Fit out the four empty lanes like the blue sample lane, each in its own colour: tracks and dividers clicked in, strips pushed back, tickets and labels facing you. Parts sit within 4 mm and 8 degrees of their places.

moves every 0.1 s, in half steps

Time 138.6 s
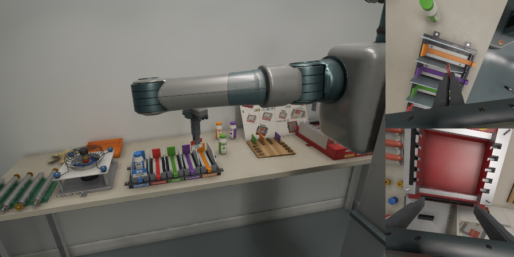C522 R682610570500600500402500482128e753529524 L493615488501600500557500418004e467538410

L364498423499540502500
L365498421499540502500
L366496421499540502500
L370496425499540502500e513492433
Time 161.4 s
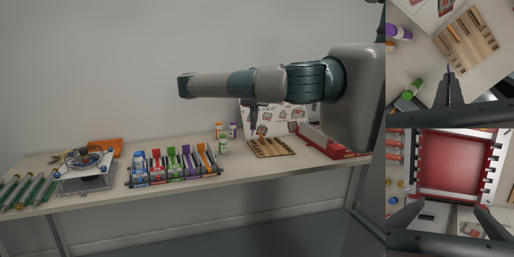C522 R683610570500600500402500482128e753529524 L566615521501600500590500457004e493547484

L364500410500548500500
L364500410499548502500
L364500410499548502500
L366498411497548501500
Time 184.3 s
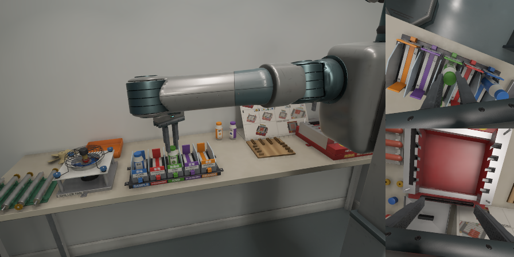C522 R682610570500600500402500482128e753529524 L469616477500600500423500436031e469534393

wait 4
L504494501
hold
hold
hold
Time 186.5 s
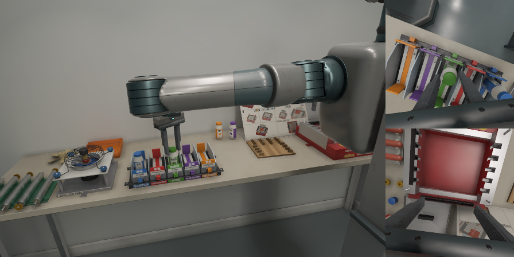C522 R682610570500600500402500482128e753529524 L469618477501600500422501437049e469534394

L503482499
L503466499
L504448501
L511440510
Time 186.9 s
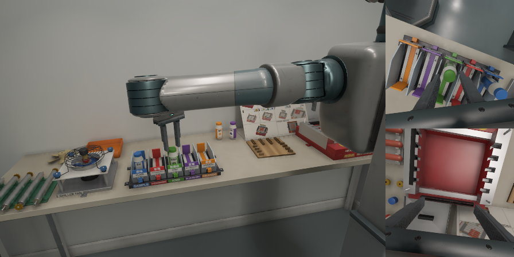C522 R682610570500600500402500482128e753529524 L469613477501600500423501437049e469533393

L530456530500506500500
L551480554499512502500
L573498583499518502500
Re496502501 L590506606500520500500e489524621
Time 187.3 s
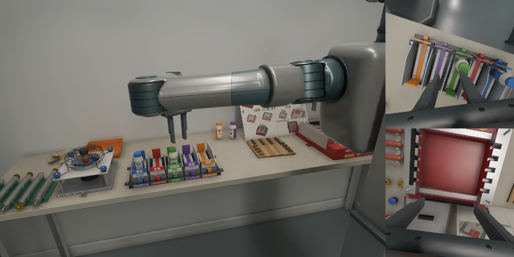C522 R682610570500600500402500482128e753529524 L478609488500600500418500443049e468535401

L599508615500522500500e492520637
L603508619500524500500e502518645
L603508617502524501500
L605508617502524501500
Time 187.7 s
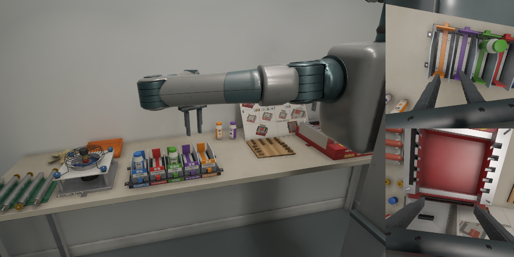C522 R682610570500600500402500482128e753529524 L496611509500600500411500455049e468539426

L605510617500524500500
L605510617500524500500
L605510617500524500500
L604508619503524499500e560514644
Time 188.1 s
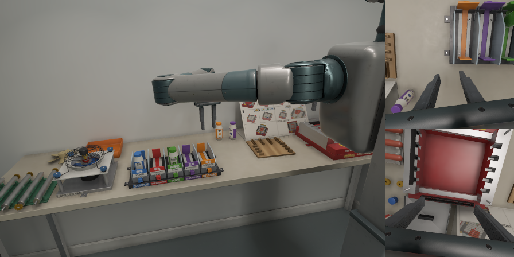C522 R682610570500600500402500482128e753529524 L514613530500600499405500468049e474543452

L603508619503524499500e569512641
L603508619502524501500e579508638
L603508617502524501500
L603506617502524501500
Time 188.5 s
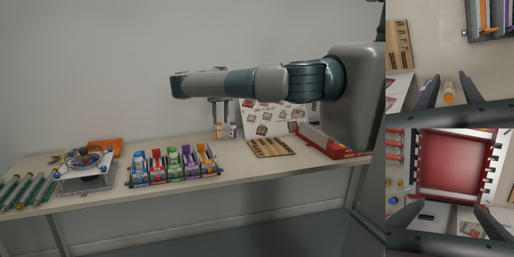C522 R682610570500600500402500482128e753529524 L532615552500600499401500483049e487544476

L597504610503522499500
L588502601503520499500
L567500576502516501500
L544498549504510501500
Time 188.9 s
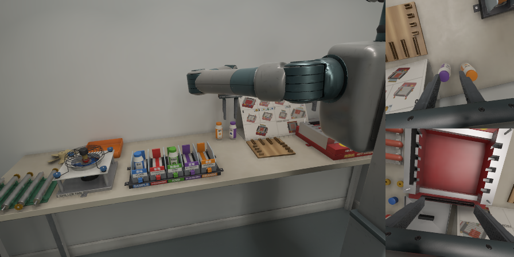C522 R683610570500600500402500482128e753529524 L547616568500600499400500494049e503545494

L521498524
L508498507503502499500
L500498500
hold
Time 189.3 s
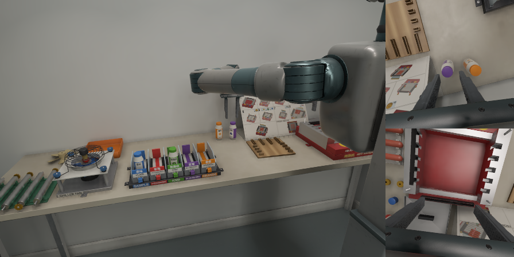C522 R683610570500600500402500482128e753529524 L549616571500600500400500496049e506545496

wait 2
L499498497
L497498497
L495500496
hold
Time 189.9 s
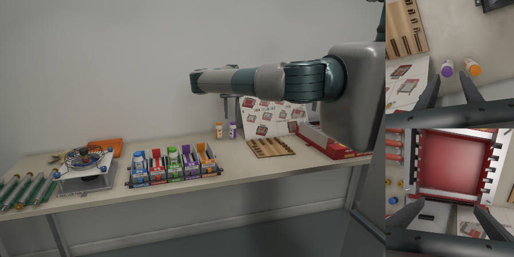C522 R683610570500600500402500482128e753529524 L548616571500600500400500496049e506545496

hold
hold
L506502494
L510506491
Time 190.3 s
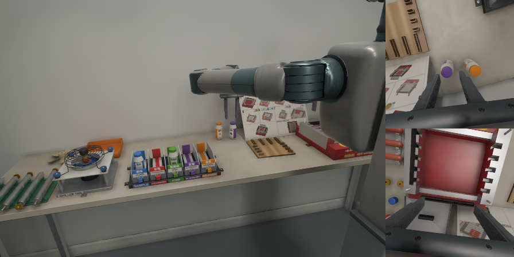C522 R683610570500600500402500482128e753529524 L548616570500600500400500496049e506546496

L512514491
L509520493
L506530494
L504536495
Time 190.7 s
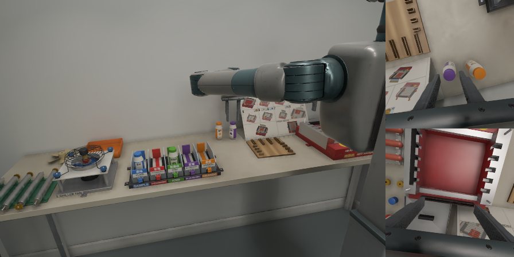C522 R683610570500600500402500482128e753529524 L550621569500600500400500496049e506548496

L501536496
L501530498
L499518497
hold
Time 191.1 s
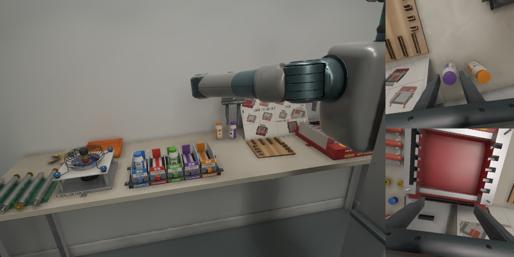C522 R683610570500600500402500482128e753529524 L550626569500600500400500496049e507551496

hold
hold
L501498498502500501480
hold
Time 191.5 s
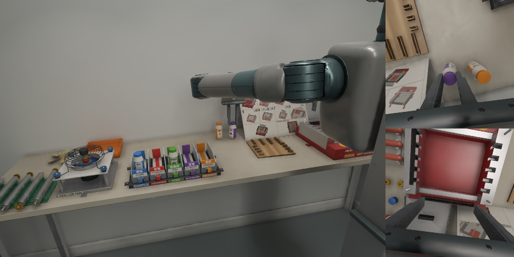C522 R683610570500600500402500482128e753529524 L550626569500600500400500496032e506551496

hold
L499498497500500500496
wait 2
L499480497
L496458494500498500500
L486420478500494500500
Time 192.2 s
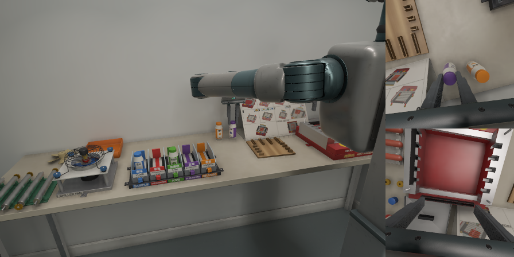C522 R683610570500600500402500482128e753529524 L550624569500600500400500495032e506549496

L472392454500488500500
L450382425500480500500
L431390400500472500500
L417418380498466499500
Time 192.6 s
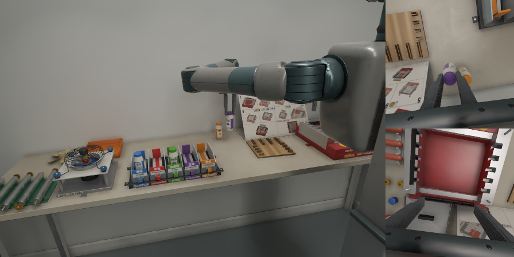C522 R683610570500600500402500482128e753529524 L543605559500600501401500485032e495540487

L410446369498464499500
L406472363498462499500
L407488361498460499500
L405496361498460499500e428492356
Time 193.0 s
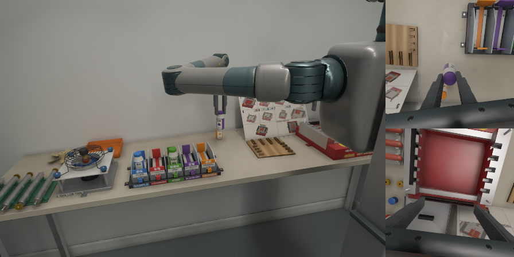C522 R682610570500600500402500482128e753529524 L527598536500600501407500463032e479538465

L407498361498460499500
L407498361498460499500
L407500359498460499500
L407500359498460499500
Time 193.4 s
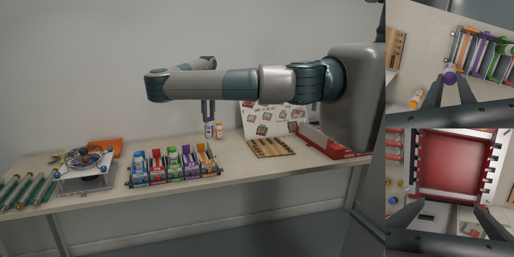C522 R682610570500600500402500482128e753529524 L510598512500600501419500442032e469536437

L407498361498460499500
L411496367498462499500
L418500378498466499500
L436516404497474501500
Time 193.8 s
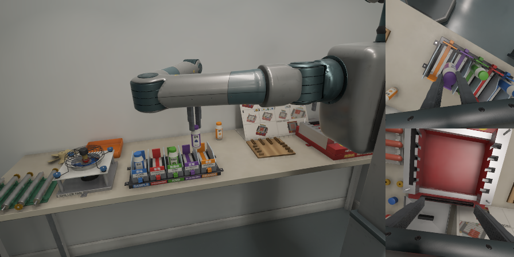C522 R682610570500600500402500482128e753529524 L494598489501600501434501425032e467535407

L457534434499482502500
L478562465499490502500
L492580487
L499574496
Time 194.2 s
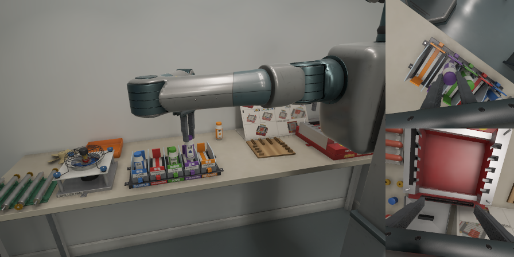C522 R682610570500600500402500482128e753529524 L488608480500600500441500419032e468535398

L501554498
L501528496
L503510497
hold
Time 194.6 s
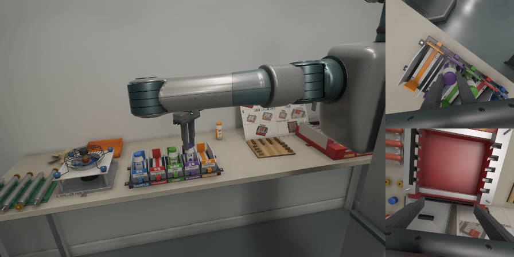C522 R682610570500600500402500482128e753529524 L488616480500600500441500419032e468535398

hold
hold
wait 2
L504496499
hold
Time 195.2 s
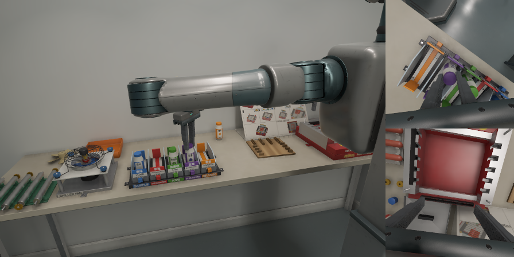C522 R682610570500600500402500482128e753529524 L488616480500600500441500419032e468535398

hold
hold
L503502499
L503508499500498500500
L503510499
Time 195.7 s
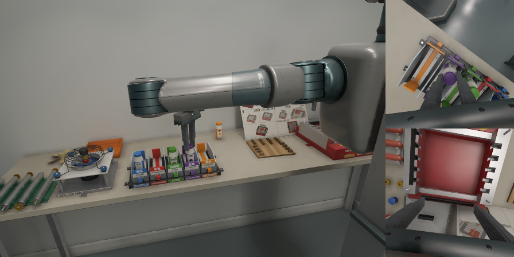C522 R682610570500600500402500482128e753529524 L488616481500600500441500419032e468535399

L503510499
L503506499
L503504499
hold
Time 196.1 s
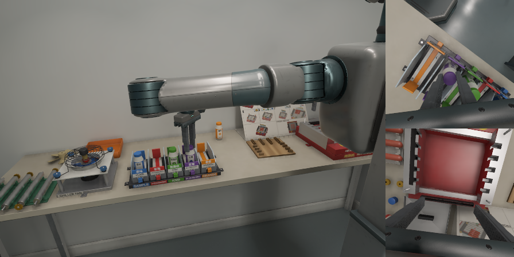C522 R682610570500600500402500482128e753529524 L488618481500600500442500419032e468536399

hold
L503500499500500500517
hold
hold
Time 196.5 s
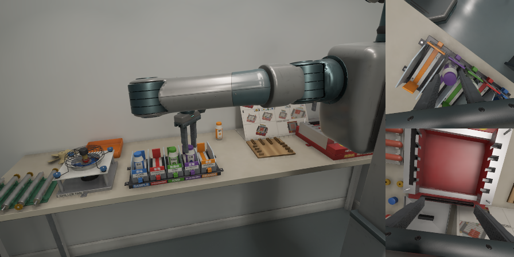C522 R682610570500600500402500482128e753529524 L488618481500600500442500419049e468536400

hold
L501488496
L501472496
L502454501
L506442506500502500500
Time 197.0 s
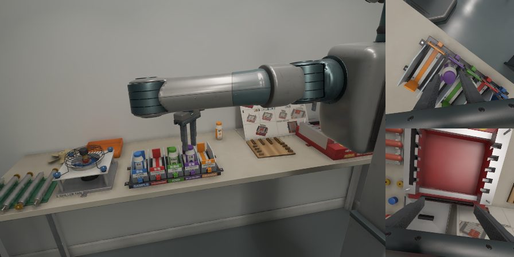C522 R682610570500600500402500482128e753529524 L488615481500600500442500419049e468535399

L516450527500506500500
L529472557500510500500
L544494592500514500500
L557506622500518500500e497518647
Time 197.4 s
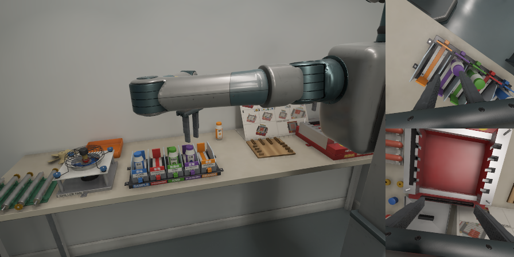C522 R682610570500600500402500482128e753529524 L492609489500600500438500422049e467537408

L566512638500522500500e506518663
L570512645500524500500e518512672
L572512644502524501500
L572510644502524501500
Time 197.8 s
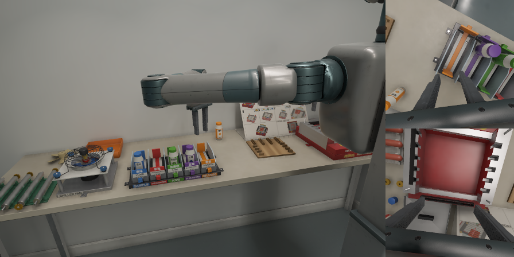C522 R682610570500600500402500482128e753529524 L504611514500600499427500431049e469539437

L571510643502524501500
L570512645502524501500
L570512645502524501500
L572512646502524501500
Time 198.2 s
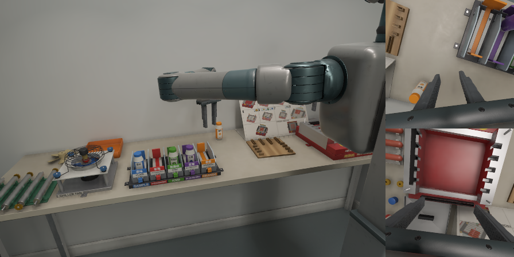C522 R682610570500600500402500482128e753529524 L516614540500600499418499443049e479542464

L569510643502524501500
L565508635504522499500
L554506612504518499500
L540504580504512501500
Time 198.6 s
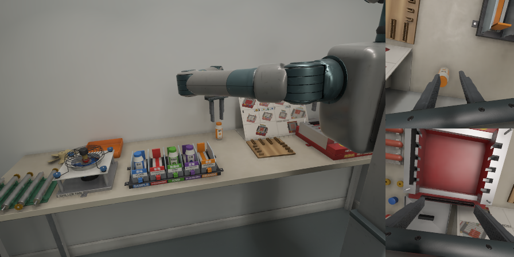C522 R683610570500600500402500482128e753529524 L526615562500600499412500453049e495544486

L522502546502508501500
L508500520
hold
hold
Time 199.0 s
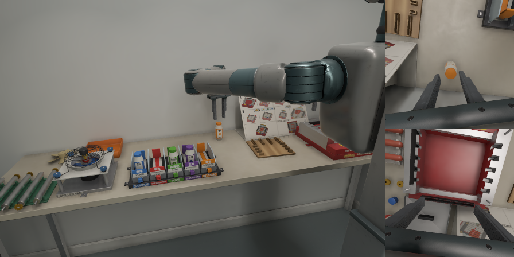C522 R683610570500600500402500482128e753529524 L530616571500600499410500457049e500545491

hold
hold
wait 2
L499498496
hold
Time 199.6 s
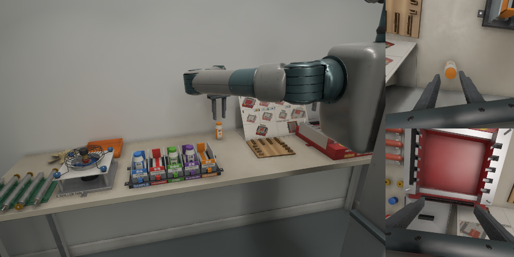C522 R683610570500600500402500482128e753529524 L530616570500600500410500457049e500545491

hold
L499498497
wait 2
L499510497
L497522497
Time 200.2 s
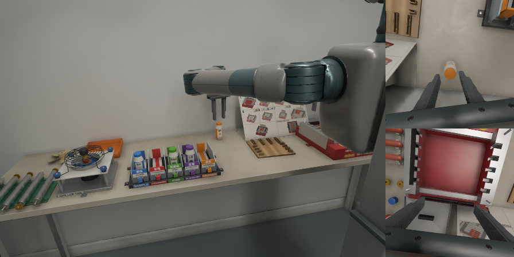C522 R683610570500600500402500482128e753529524 L530617570500600500410500457049e499545491

L497536497
L499542497502500501500
L501540498
L501532498
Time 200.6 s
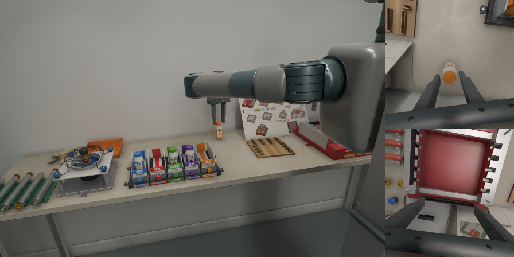C522 R682610570500600500402500482128e753529524 L530624570500600500410500457049e500548490

L501518498
hold
hold
L499498497500500500480
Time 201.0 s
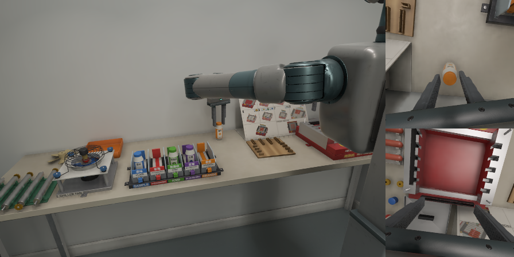C522 R683610570500600500402500482128e753529524 L530626570500600500410500457049e500550490

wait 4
L501498498500500500496
hold
hold
L501482496
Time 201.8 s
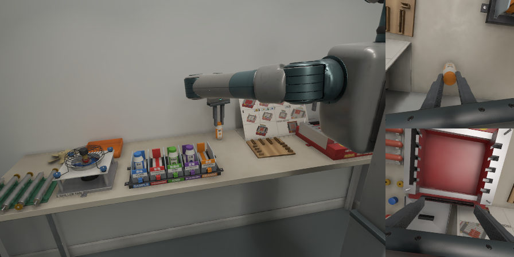C522 R683610570500600500402500482128e753529524 L530626570500600500410500457031e500550491

L500460494
L493424476e481458487
L487396451
L478384416
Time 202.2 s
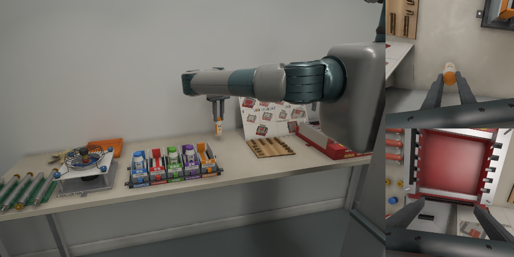C522 R683610570500600500402500482128e753529524 L529616567500600500410500457031e496544488

L473390389
L465414365
L461442351
L457470343
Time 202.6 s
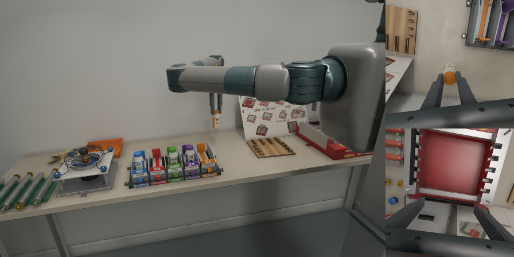C522 R683610570500600500402500482128e753529524 L523600546499600501410500457031e483536470

L458486341
L459496339498502499500
L461498340
L461498340
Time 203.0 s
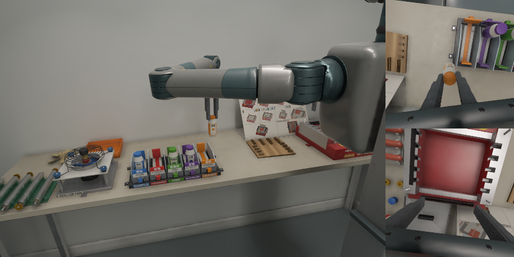C522 R682610570500600500402500482128e753529524 L516598519500600501409500458031e472536446

L460498342
L462500347
L466504361
L474518393
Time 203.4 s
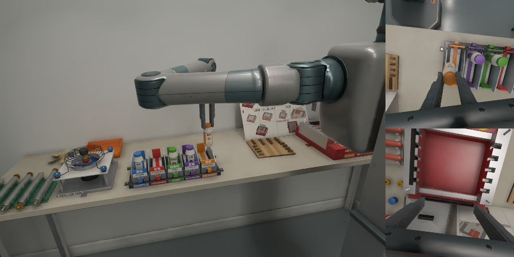C522 R682610570500600500402500482128e753529524 L509599493500600501409500458031e467536418

L483538428
L492564463
L499580485
L502574494
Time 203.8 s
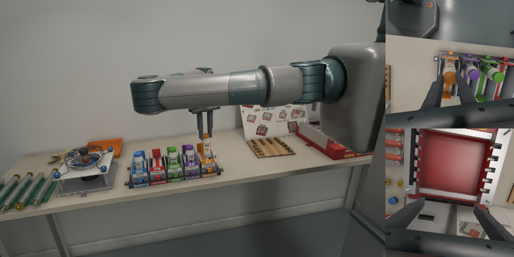C522 R682610570500600500402500482128e753529524 L507608484500600500409500458031e467537409

L501554496
L501526496
hold
hold
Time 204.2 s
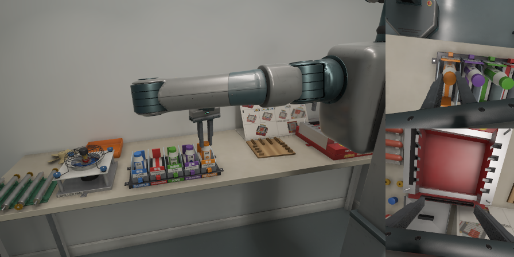C522 R682610570500600500402500482128e753529524 L506616484500600500409500458031e467538409

L503498499
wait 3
L503496499
hold
hold
L502502501500502500500
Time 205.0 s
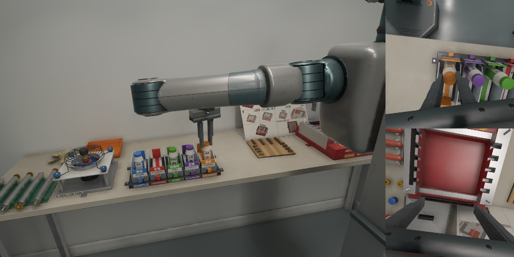C522 R682610570500600500402500482128e753529524 L507616484500600500409500458031e467538409

L502506501497502501500
L503508499
L503508499
L503506497
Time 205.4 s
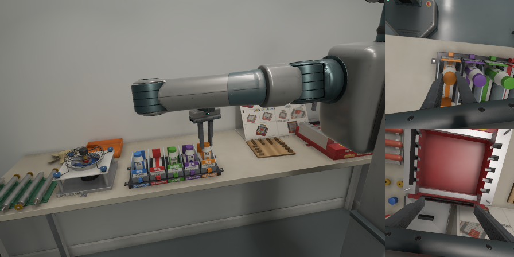C522 R682610570500600500402500482128e753529524 L507617484499600499409499459031e467538410

L503504497
L501502496
L501500498
hold
